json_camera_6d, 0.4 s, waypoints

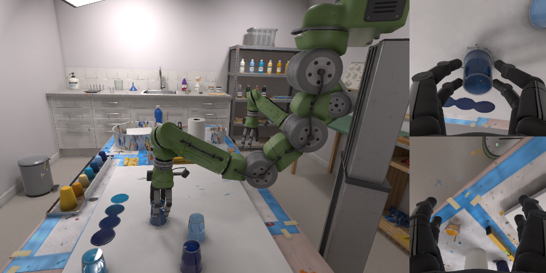R 255 34 1250, -3 95 31, -47 26 -85, 126, tips 18 -74 147, 18 74 147, -18 74 147, -18 -74 147. L -154 239 755, -14 95 27, 33 30 -89, 50, tips 18 33 146, 18 -33 147, -18 -33 147, -18 33 147. Base. Camera 559, 3 -95 -31
{"right": {"position": [0.255, 0.034, 1.250], "rotation": [0.883, 0.172, -0.436, -0.467, 0.256, -0.846], "gripper": 0.126, "thumb": [0.018, -0.074, 0.147], "index": [0.018, 0.074, 0.147], "middle": [-0.018, 0.074, 0.147], "ring": [-0.018, -0.074, 0.147]}, "left": {"position": [-0.154, 0.239, 0.755], "rotation": [0.935, 0.033, 0.353, 0.327, 0.305, -0.895], "gripper": 0.050, "thumb": [0.018, 0.033, 0.146], "index": [0.018, -0.033, 0.147], "middle": [-0.018, -0.033, 0.147], "ring": [-0.018, 0.033, 0.147]}, "base": [0.000, 0.000, 0.000]}

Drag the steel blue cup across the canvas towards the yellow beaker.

{"right": {"position": [0.255, 0.034, 1.250], "rotation": [0.883, 0.172, -0.436, -0.467, 0.256, -0.846], "gripper": 0.126, "thumb": [0.018, -0.074, 0.147], "index": [0.018, 0.074, 0.147], "middle": [-0.018, 0.074, 0.147], "ring": [-0.018, -0.074, 0.147]}, "left": {"position": [-0.154, 0.239, 0.755], "rotation": [0.935, 0.033, 0.353, 0.327, 0.304, -0.895], "gripper": 0.041, "thumb": [0.018, 0.028, 0.146], "index": [0.018, -0.028, 0.147], "middle": [-0.018, -0.028, 0.147], "ring": [-0.018, 0.028, 0.147]}, "base": [0.000, 0.000, 0.000]}
